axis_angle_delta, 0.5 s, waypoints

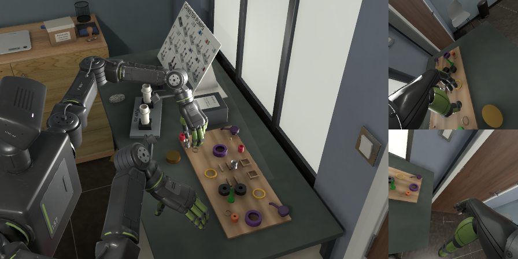R 427 -2 280, 0 0 -100, 100 0 0, 96, tips 15 -12 123, 21 106 124, 4 106 125, -13 107 122, -28 104 102. L 383 454 128, 0 3 -100, -69 72 2, 33, tips 15 -23 124, 24 -71 125, 6 -71 125, -10 -40 66, -22 -39 59. Base. Camera 565 -705 1183, -11 75 -65, 99 15 0

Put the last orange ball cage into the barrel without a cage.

right rotation: 0.86 -0.49 0.15 0.1
left position: 11.6 -15.4 -2.7; rotation: -0.03 0.00 -1.00 23.5; gripper: 3.3; thumb: 0.0 0.0 0.0; index: 0.0 0.0 0.0; middle: 0.0 -0.1 0.0; ring: 0.0 0.0 0.0; little: 0.0 0.0 0.0
base: 0.0 0.0 0.0
